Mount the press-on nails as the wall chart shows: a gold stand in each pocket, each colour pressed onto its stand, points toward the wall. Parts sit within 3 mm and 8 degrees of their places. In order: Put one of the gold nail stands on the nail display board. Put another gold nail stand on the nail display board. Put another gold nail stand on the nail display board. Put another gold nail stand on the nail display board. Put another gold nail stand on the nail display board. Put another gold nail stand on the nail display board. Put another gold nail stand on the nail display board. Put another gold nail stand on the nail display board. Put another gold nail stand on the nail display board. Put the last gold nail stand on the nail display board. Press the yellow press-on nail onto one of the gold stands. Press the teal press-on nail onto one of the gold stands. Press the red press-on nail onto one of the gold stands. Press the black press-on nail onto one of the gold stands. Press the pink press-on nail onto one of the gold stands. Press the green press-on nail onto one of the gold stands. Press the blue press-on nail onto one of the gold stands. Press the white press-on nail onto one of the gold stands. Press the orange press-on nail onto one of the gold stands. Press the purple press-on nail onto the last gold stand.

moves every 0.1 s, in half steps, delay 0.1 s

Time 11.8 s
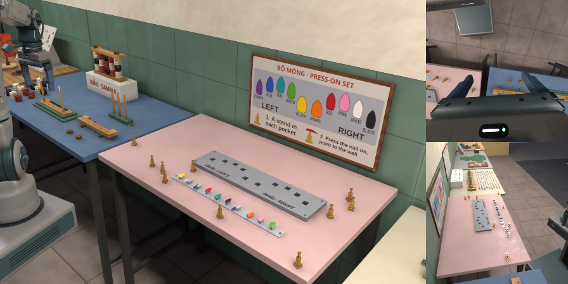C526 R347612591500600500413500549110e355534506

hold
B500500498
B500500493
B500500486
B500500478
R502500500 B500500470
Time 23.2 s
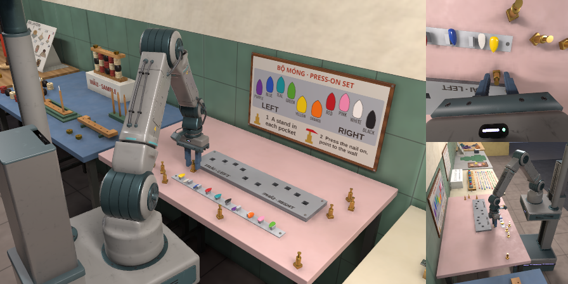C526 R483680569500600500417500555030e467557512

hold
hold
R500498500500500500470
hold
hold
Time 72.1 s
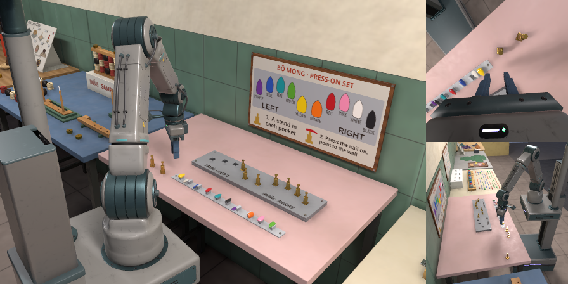C526 R465667566500600500476500597030e451549503

R450512499500512500500
R474512500500506502500
R490512499
R498508500
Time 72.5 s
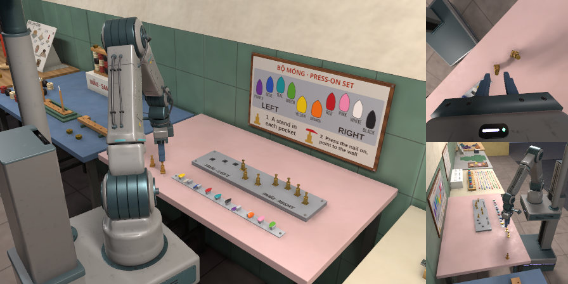C526 R455670566500600500485500599030e445550504

R500502500500500500500
hold
hold
R500516500
R500534500500498500500
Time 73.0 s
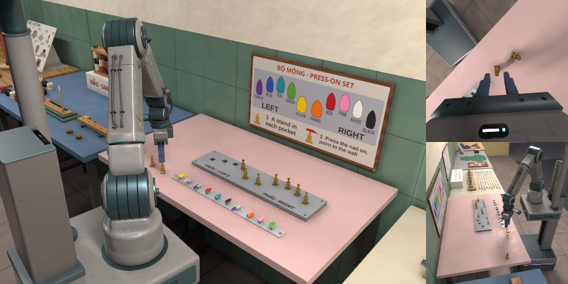C526 R455670566500600500485500599030e445550505

R500542500
R500536500
R500526500
R500516500
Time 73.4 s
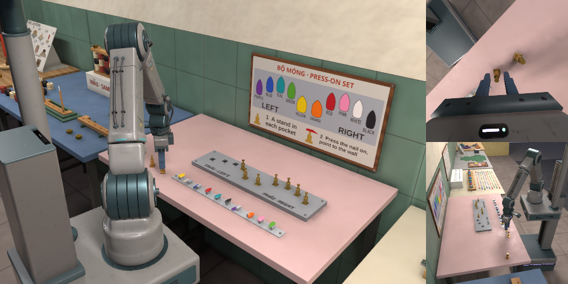C526 R455678566500600500484500599030e445554509

hold
hold
hold
R502500500500500500470
hold
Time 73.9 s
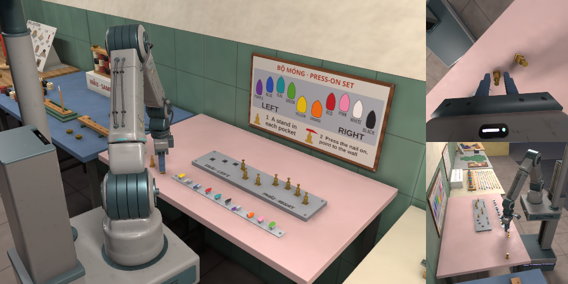C526 R455680567500600500484500599030e445555510

hold
hold
R506490501500498500500
R518476502500496500500
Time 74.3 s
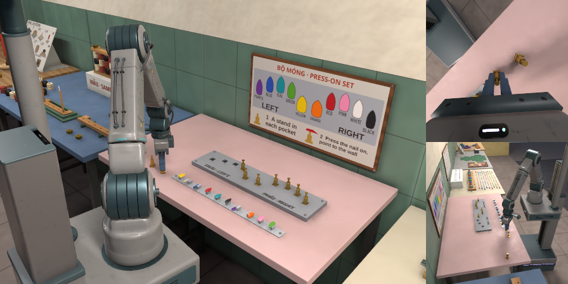C526 R455680567500600500484500599012e446555510

R544468506500488500500
R571472511500480500500
R591478512500476500500
R599484513500474500500
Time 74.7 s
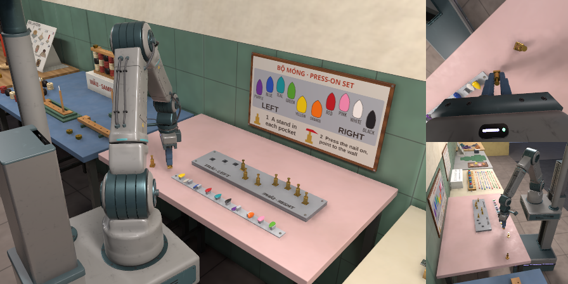C526 R464675568500600500475500597012e451553508

R601488515500472500500
R603492515500472500500
R601492515500472500500
R601492515500472500500
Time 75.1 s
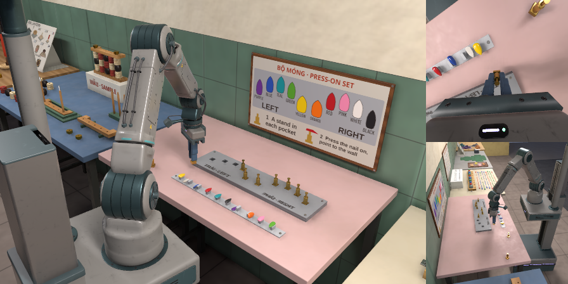C526 R486672571500600500456500590012e463555510

R601492515502472498500
R601494513502472498500
R595498513500474500500
R583506512500478500500
